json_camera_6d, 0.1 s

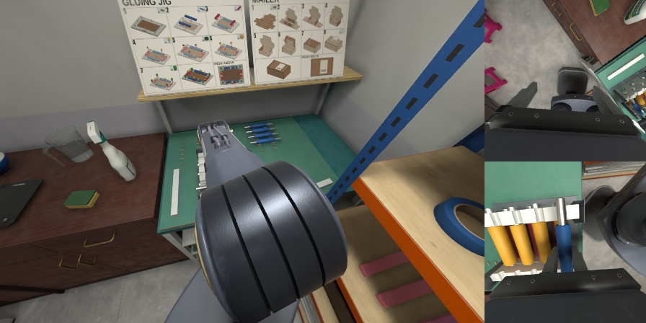R -70 81 575, 0 66 76, 22 74 -64, 25. L -490 119 223, 0 66 75, 53 -64 56, 110. Base. Head -58 49. Camera 638, 0 -66 -75
{"right": {"position": [-0.070, 0.081, 0.575], "rotation": [0.976, -0.165, 0.142, 0.218, 0.737, -0.640], "gripper": 0.025}, "left": {"position": [-0.490, 0.119, 0.223], "rotation": [-0.847, -0.400, 0.350, 0.531, -0.638, 0.557], "gripper": 0.110}, "base": [0.000, 0.000, 0.000], "head": [-1.011, 0.854]}

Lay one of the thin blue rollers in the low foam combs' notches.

{"right": {"position": [-0.070, 0.093, 0.586], "rotation": [0.976, -0.164, 0.142, 0.217, 0.736, -0.642], "gripper": 0.014}, "left": {"position": [-0.490, 0.119, 0.223], "rotation": [-0.847, -0.400, 0.349, 0.531, -0.638, 0.557], "gripper": 0.110}, "base": [0.000, 0.000, 0.000], "head": [-1.008, 0.852]}
